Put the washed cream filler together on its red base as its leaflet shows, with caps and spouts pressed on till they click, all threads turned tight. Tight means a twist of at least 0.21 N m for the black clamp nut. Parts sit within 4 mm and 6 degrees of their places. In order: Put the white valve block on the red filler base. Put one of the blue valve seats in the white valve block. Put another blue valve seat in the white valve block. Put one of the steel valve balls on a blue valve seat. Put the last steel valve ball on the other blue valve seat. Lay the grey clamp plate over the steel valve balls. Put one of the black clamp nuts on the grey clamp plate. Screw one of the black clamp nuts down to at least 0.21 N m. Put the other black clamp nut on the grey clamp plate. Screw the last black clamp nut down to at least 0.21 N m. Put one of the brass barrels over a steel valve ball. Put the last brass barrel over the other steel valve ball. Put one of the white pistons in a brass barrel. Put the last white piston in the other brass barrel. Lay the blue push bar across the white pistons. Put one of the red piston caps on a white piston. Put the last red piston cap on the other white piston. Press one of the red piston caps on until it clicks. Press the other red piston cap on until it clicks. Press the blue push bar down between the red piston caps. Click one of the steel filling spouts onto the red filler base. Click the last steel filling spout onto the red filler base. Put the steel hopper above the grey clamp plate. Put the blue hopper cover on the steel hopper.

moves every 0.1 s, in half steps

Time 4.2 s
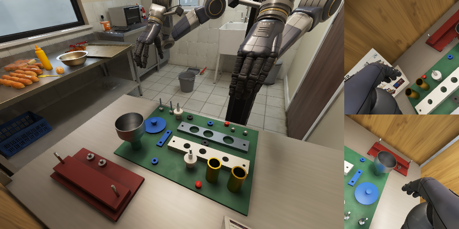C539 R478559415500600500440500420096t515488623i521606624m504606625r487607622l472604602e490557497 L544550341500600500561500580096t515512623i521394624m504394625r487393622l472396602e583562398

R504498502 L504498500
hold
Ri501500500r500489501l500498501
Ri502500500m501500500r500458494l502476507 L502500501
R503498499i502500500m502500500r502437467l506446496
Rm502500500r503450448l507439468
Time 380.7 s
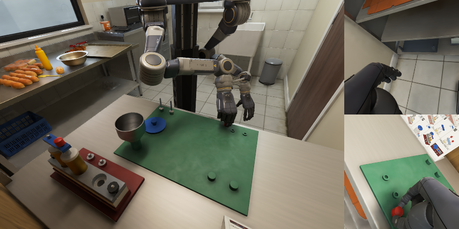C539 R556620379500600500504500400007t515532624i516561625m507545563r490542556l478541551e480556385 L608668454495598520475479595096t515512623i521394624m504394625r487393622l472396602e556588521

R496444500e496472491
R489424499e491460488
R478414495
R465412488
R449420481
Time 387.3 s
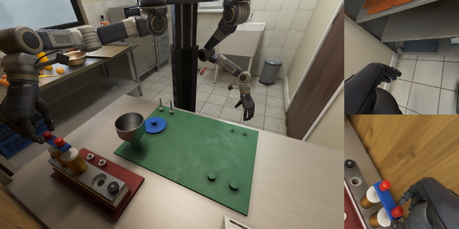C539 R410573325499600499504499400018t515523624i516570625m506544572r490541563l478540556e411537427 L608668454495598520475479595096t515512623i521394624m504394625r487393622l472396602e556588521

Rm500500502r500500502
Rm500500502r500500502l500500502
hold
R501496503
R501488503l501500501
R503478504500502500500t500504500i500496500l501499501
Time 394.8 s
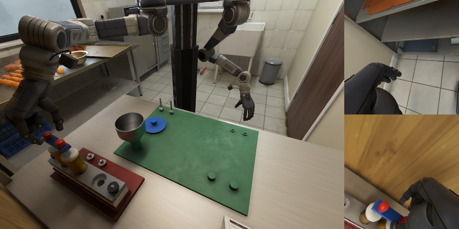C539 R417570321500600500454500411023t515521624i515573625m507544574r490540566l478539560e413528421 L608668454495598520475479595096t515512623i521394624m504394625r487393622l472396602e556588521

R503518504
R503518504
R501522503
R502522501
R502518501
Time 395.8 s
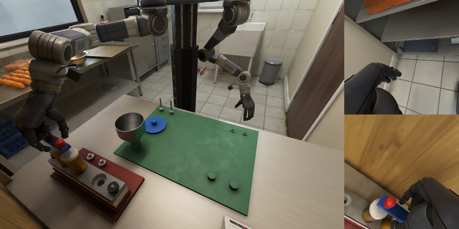C539 R417577321500600500454500411021t515522624i515572625m507544574r490540566l478539560e413533422 L608668454495598520475479595096t515512623i521394624m504394625r487393622l472396602e556588521

Ri500489500
Rt500504499i500496499m500500499r500500499l501500499
Rt501508497i502492497m500500497r500500497l501500497
Rt501513495i502487495
Rm500500497r500500497l501500497
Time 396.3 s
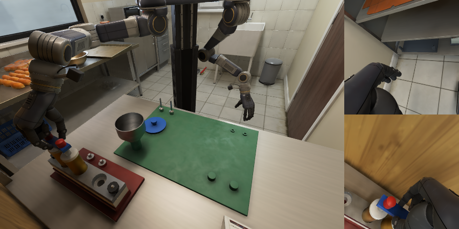C539 R417577321500600500454500411009t515530624i516564625m507544572r490540564l479539558e413533422 L608668454495598520475479595096t515512623i521394624m504394625r487393622l472396602e556588521

Rt501513496m500500497r500500497l501500497
Ri502488497m500500497
Rm500500497r500500497l500500498
Rm500500497l500500498
R501494503m500500497r500501497l500500498
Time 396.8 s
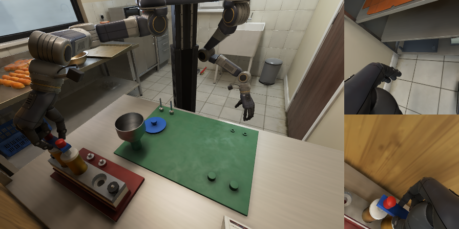C539 R417577321500600500454500411009t515530624i515564625m507544567r490540560l479539554e413533422 L608668454495598520475479595096t515512623i521394624m504394625r487393622l472396602e556588521

R501490503
R501488503m500500497r500501498l500501498
hold
hold
Rm500501499r500501499l500501499
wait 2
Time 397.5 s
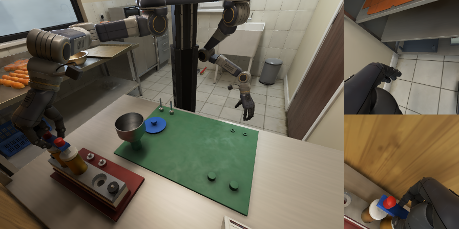C539 R417576321500600500454500411009t515530624i515564625m507545563r490542557l478541551e413532422 L608668454495598520475479595096t515512623i521394624m504394625r487393622l472396602e556588521

R503500504t502513497r499501499l500501500
R503502504
R501504503
R501502503t501506498i501493498
Rt499500500i500499500r501500500
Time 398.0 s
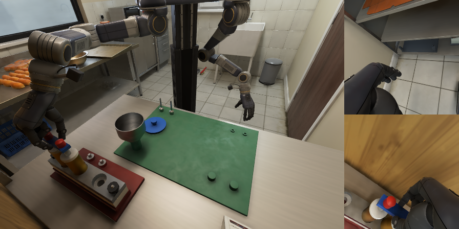C539 R417577321500600500454500411010t515529624i515564625m507545563r489543556l478542551e413533422 L608668454495598520475479595096t515512623i521394624m504394625r487393622l472396602e556588521

Rt500498500i500501500
Rt500498500i500503500l500499500
Rt500497500i500504500
R502498501t500494500i500507500m500499503r500499502l501499502
Rt500494500m500500506r500497503l501499504
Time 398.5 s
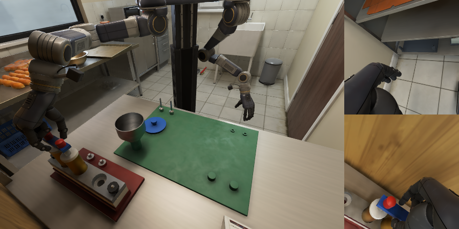C539 R417577321500600500454500411017t515525624i515569625m507545564r491542556l478541551e413533422 L608668454495598520475479595096t515512623i521394624m504394625r487393622l472396602e556588521

Rm500500506r500498506l501499503
Rm499500506r500499504l501499505
Rt500499500m499499505l500499504
Rm500499504r500500502l500499504
Rm500500502l500500502
Rm500500501r500500502
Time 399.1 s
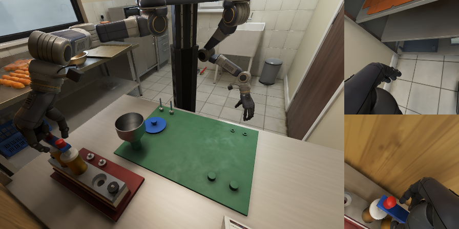C539 R417577321500600500454500411022t515521624i515573625m506543573r491540563l478539558e413533422 L608668454495598520475479595096t515512623i521394624m504394625r487393622l472396602e556588521

Rm500500501r500500502l500500501
hold
R501494503r499500502
R501484503e499486502
R503470504
R503458504
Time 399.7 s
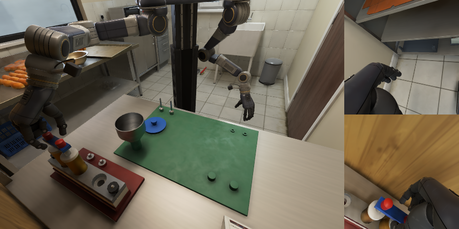C539 R417573321500600500453500411022t515521624i515573625m506543574r490540566l478539560e413530422 L608668454495598520475479595096t515512623i521394624m504394625r487393622l472396602e556588521

R503456504
R502466501
R501480503
hold
hold
hold
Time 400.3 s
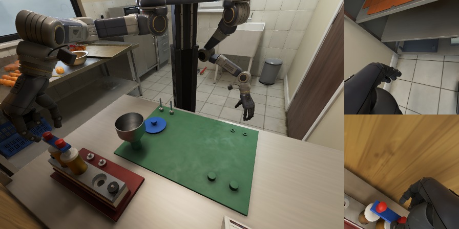C539 R417567321500600500454500411022t515521624i515573625m506543574r490540566l478539560e413528421 L608668454495598520475479595096t515512623i521394624m504394625r487393622l472396602e556588521

hold
B499499500
B494493499
B485481498
B475469497
B470463497
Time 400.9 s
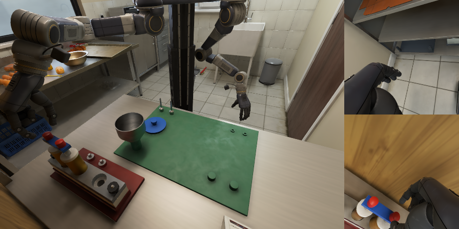C539 R410566325499600500453500412022t515521624i515573625m506543574r490540566l478539560e404528426 L600669457494598520475479595096t515512623i521394624m504394625r487393622l472396602e547588525

B471465497
B478472497
R514498494 B488485499
hold
hold
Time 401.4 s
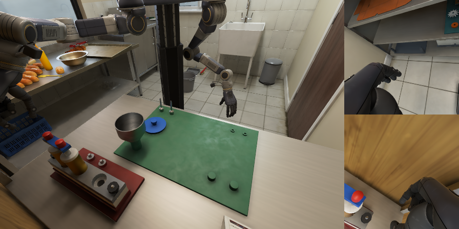C539 R392567334501600499453500412022t515521624i515573625m506543574r490540566l478539560e389527433 L584668464495598520476480595096t515512623i521394624m504394625r487393622l472396602e534588531

hold
hold
hold
hold
hold
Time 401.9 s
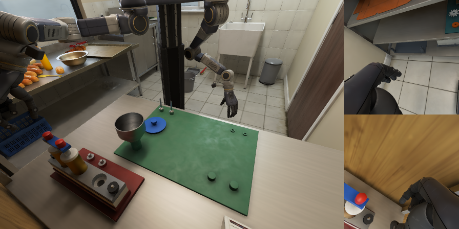C539 R392567333500600500452500412022t515521624i515573625m506543574r490540566l478539560e390528433 L585668463495598520476479595096t515512623i521394624m504394625r487393622l472396602e534588531

hold
hold
R503496504
R507492508500496500500t500504500i500495500
R518490517500492500500
